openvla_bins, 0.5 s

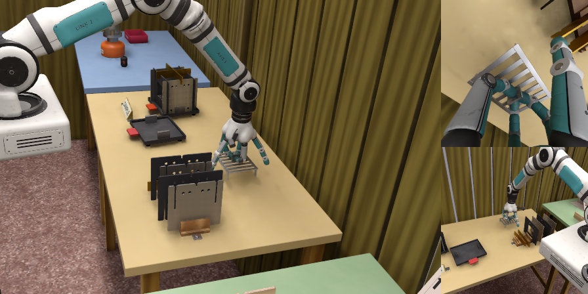R 47 41 1536, -10 84 53, -34 -53 77, 3, tips 0 -8 132, 94 -30 143, 6 8 133, -6 8 132, -94 -30 144. Base. Camera 1637, 7 -88 -47

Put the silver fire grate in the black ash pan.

65 72 172 129 123 126 4 128 128 128 128 128 128 128 128 128 128 128 128 128 128 128 128 128 128
